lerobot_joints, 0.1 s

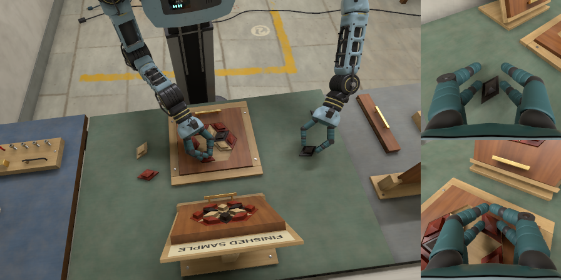R joints -4 1 -19 110 3 -52 85, 527 -64 876, 75 31 -59, 39 -92 1, 0, tips 19 -10 128, 19 5 127, -19 18 131, -19 -18 131. L joints 93 57 -137 80 26 23 148, 586 287 876, 58 -58 -57, -71 -70 0, 32, tips 19 24 131, 19 -24 131, -19 -24 131, -19 24 131. Torso joints 735. Base. Camera 910 -106 1653, -48 8 -87, 23 97 -4
{"right_j1.pos": -4.3, "right_j2.pos": 0.5, "right_j3.pos": -18.7, "right_j4.pos": 110.4, "right_j5.pos": 3.4, "right_j6.pos": -52.0, "right_j7.pos": 84.5, "right_grip.pos": 0, "right_thumb_x.pos": 18.6, "right_thumb_y.pos": -9.9, "right_thumb_z.pos": 128.5, "right_index_x.pos": 18.6, "right_index_y.pos": 5.1, "right_index_z.pos": 126.8, "right_middle_x.pos": -18.6, "right_middle_y.pos": 17.7, "right_middle_z.pos": 131.2, "right_ring_x.pos": -18.6, "right_ring_y.pos": -18.2, "right_ring_z.pos": 130.9, "left_j1.pos": 92.7, "left_j2.pos": 57.1, "left_j3.pos": -137.5, "left_j4.pos": 80.2, "left_j5.pos": 26.2, "left_j6.pos": 23.0, "left_j7.pos": 147.6, "left_grip.pos": 29, "left_thumb_x.pos": 18.6, "left_thumb_y.pos": 24.2, "left_thumb_z.pos": 131.0, "left_index_x.pos": 18.6, "left_index_y.pos": -24.0, "left_index_z.pos": 131.3, "left_middle_x.pos": -18.6, "left_middle_y.pos": -23.8, "left_middle_z.pos": 131.3, "left_ring_x.pos": -18.6, "left_ring_y.pos": 24.1, "left_ring_z.pos": 131.0, "t1.pos": 735.0, "forward.pos": 0.0, "left.pos": 0.0, "turn_left.pos": 0.0}

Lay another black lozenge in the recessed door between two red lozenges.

{"right_j1.pos": -4.5, "right_j2.pos": 1.0, "right_j3.pos": -18.7, "right_j4.pos": 109.9, "right_j5.pos": 4.3, "right_j6.pos": -51.1, "right_j7.pos": 84.1, "right_grip.pos": 0, "right_thumb_x.pos": 18.6, "right_thumb_y.pos": -9.5, "right_thumb_z.pos": 128.4, "right_index_x.pos": 18.6, "right_index_y.pos": 5.3, "right_index_z.pos": 126.9, "right_middle_x.pos": -18.6, "right_middle_y.pos": 5.2, "right_middle_z.pos": 126.4, "right_ring_x.pos": -18.6, "right_ring_y.pos": -5.7, "right_ring_z.pos": 126.1, "left_j1.pos": 88.4, "left_j2.pos": 55.4, "left_j3.pos": -135.3, "left_j4.pos": 76.9, "left_j5.pos": 27.7, "left_j6.pos": 23.9, "left_j7.pos": 146.0, "left_grip.pos": 29, "left_thumb_x.pos": 18.6, "left_thumb_y.pos": 23.7, "left_thumb_z.pos": 130.9, "left_index_x.pos": 18.6, "left_index_y.pos": -23.4, "left_index_z.pos": 131.3, "left_middle_x.pos": -18.6, "left_middle_y.pos": -23.2, "left_middle_z.pos": 131.2, "left_ring_x.pos": -18.6, "left_ring_y.pos": 24.2, "left_ring_z.pos": 131.0, "t1.pos": 735.0, "forward.pos": 0.1, "left.pos": 0.1, "turn_left.pos": 0.0}
